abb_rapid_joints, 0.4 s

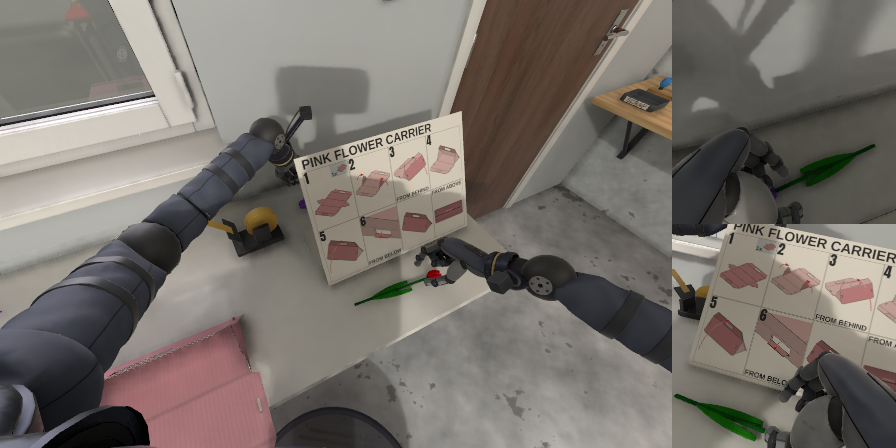R joints 39 62 -66 112 78 -23 13, 469 -137 823, -5 51 -86, 85 47 23, 16, tips 15 25 124, 15 69 125, 6 44 74, -10 40 66, -22 39 60. L joints 56 23 -45 64 46 -73 75, 700 156 836, -3 -59 -80, -73 -53 42, 16, tips 15 -25 124, 15 -69 125, 6 -43 75, -10 -40 66, -22 -39 60. Torso joints 657. Base. Head 8 50. Camera 126 11 1364, 64 9 -77, 14 -99 0
T_ROB_R: MoveAbsJ [39.1,62.3,-65.5,112.4,78.0,-23.1,13.4], vmax, fine, tool0;
T_ROB_R: g_MoveTo 16.5;
T_ROB_R: Set_thumb [15.0,24.6,124.0];
T_ROB_R: Set_index [15.3,68.6,125.2];
T_ROB_R: Set_middle [6.3,43.6,74.3];
T_ROB_R: Set_ring [-9.9,40.0,65.8];
T_ROB_R: Set_little [-21.6,38.8,59.6];
T_ROB_L: MoveAbsJ [55.7,22.9,-44.8,64.0,46.3,-73.0,75.4], vmax, fine, tool0;
T_ROB_L: g_MoveTo 15.9;
T_ROB_L: Set_thumb [15.0,-25.2,124.1];
T_ROB_L: Set_index [15.4,-69.0,124.9];
T_ROB_L: Set_middle [6.4,-43.3,74.7];
T_ROB_L: Set_ring [-10.0,-40.2,66.2];
T_ROB_L: Set_little [-21.7,-39.4,60.0];
Set_torso [657.0];
Set_base [0.0,0.0,0.0];
Set_head [8.0,50.0];

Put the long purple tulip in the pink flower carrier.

T_ROB_R: MoveAbsJ [38.8,62.3,-65.5,112.3,77.0,-22.7,14.4], vmax, fine, tool0;
T_ROB_R: g_MoveTo 16.8;
T_ROB_R: Set_thumb [15.0,24.9,124.0];
T_ROB_R: Set_index [15.2,68.8,125.2];
T_ROB_R: Set_ring [-10.0,40.0,66.2];
T_ROB_R: Set_little [-21.2,38.9,60.0];
T_ROB_L: MoveAbsJ [55.4,21.1,-45.1,60.6,44.6,-71.7,77.6], vmax, fine, tool0;
T_ROB_L: g_MoveTo 16.1;
T_ROB_L: Set_thumb [15.1,-25.1,124.0];
T_ROB_L: Set_index [15.3,-69.2,124.9];
T_ROB_L: Set_middle [6.4,-43.2,74.0];
T_ROB_L: Set_ring [-10.0,-40.2,65.4];
T_ROB_L: Set_little [-21.5,-39.4,60.1];
Set_base [0.2,0.0,0.0];
